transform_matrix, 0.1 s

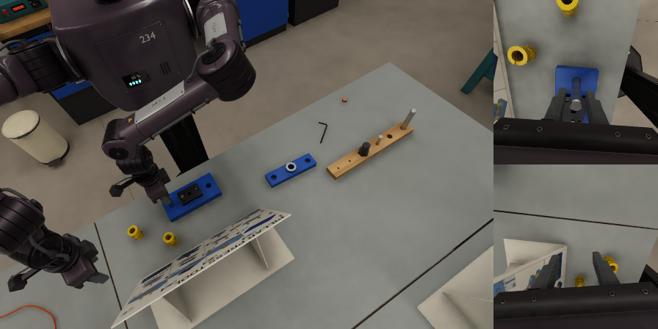R 479 -314 167, 0 0 -100, -95 -30 0, 52. L 321 -117 98, 1 0 -100, -100 -9 -1, 30. Base. Camera 792 17 856, -51 16 -85, 42 90 -9
right matrix: 0.299 -0.954 0.000 0.479 -0.954 -0.299 0.002 -0.314 -0.002 -0.001 -1.000 0.167; gripper: 0.052
left matrix: 0.088 -0.996 0.007 0.321 -0.996 -0.088 -0.001 -0.117 0.001 -0.007 -1.000 0.098; gripper: 0.030
base: 0.000 0.000 0.000

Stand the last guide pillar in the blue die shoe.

right matrix: 0.298 -0.954 0.000 0.479 -0.954 -0.298 0.001 -0.314 -0.001 0.000 -1.000 0.167
left matrix: 0.088 -0.996 0.007 0.321 -0.996 -0.088 0.000 -0.115 0.001 -0.007 -1.000 0.097
